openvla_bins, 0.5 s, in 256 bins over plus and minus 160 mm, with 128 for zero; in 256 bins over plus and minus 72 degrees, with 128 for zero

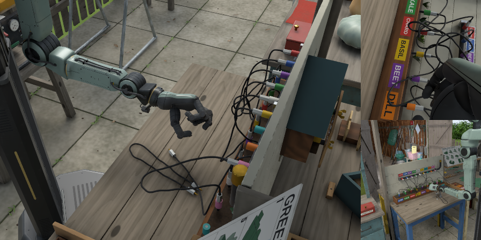R 57 41 1209, 43 86 -29, 90 -40 15, 21, tips 23 28 129, 22 84 131, 8 53 90, -14 48 80. Base. Camera 980, 0 -74 -68

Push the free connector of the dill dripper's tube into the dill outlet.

115 126 133 146 124 139 47 128 128 128 128 128 128 128 128 128 128 128 128 128 128 128
